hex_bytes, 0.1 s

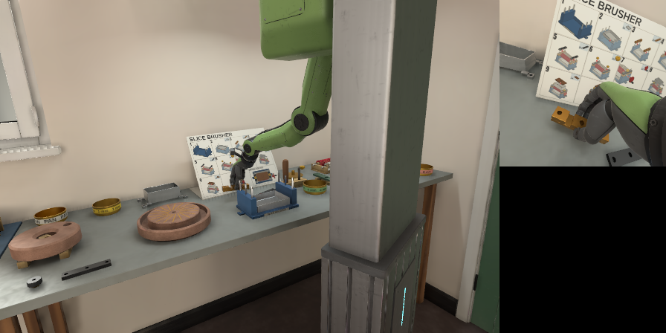R -82 376 1161, -24 97 -7, -27 0 96, 19, tips 15 25 124, 24 59 125, 7 59 125, -10 42 56. Base. Camera 438, -1 25 97, 100 5 0

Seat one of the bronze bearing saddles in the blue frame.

84F82A6BB7EB7FB806F40800800800800800800800800800800800800800800800
